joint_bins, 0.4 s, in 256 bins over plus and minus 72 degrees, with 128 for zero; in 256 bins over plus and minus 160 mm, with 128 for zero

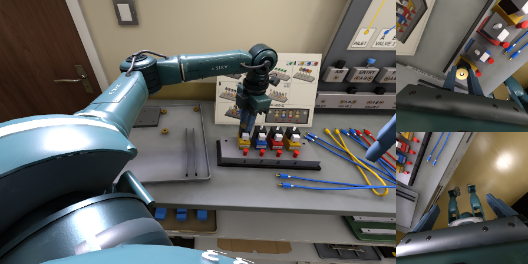R joints 126 25 -90 103 -54 97 -99, 349 -51 1206, 0 0 -100, 0 -100 0, 110. L joints 91 48 -85 89 -90 96 -165, 512 267 1019, 0 0 -100, -44 -90 0, 25. Torso joints 419. Base. Head 46 40. Camera 89 61 1357, 54 55 -64, 72 -70 0

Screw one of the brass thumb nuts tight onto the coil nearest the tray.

128 128 128 128 128 128 128 255 128 128 128 128 128 128 128 93 128 128 128 128 128 128
